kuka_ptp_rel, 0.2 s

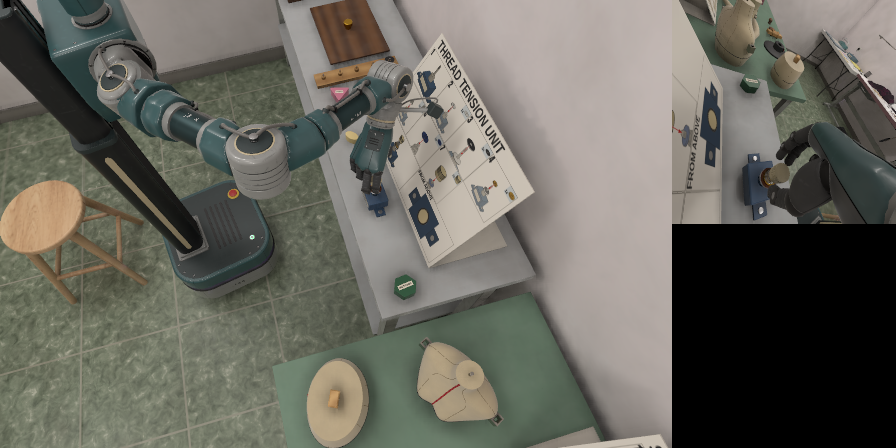R joints 105 64 -113 86 82 -116 156, 462 -455 889, 0 0 -100, -74 -67 0, 34, tips 15 23 124, 23 71 126, 6 71 125, -10 40 66, -21 40 59. Torso joints 596. Base. Camera 190 -891 1690, 16 42 -89, 90 -44 -5

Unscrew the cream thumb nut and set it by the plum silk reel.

PTP_REL {A1 0.02, A2 0.25, A3 -0.04, A4 0.55, A5 -0.45, A6 0.21, A7 -0.61}
GRIP(23.5)
SET_thumb({thumb_x -0.7, thumb_y 5.2, thumb_z 0.0})
SET_index({index_x -0.1, index_y -7.4, index_z 0.0})
SET_middle({middle_x 0.0, middle_y -5.0, middle_z 0.0})
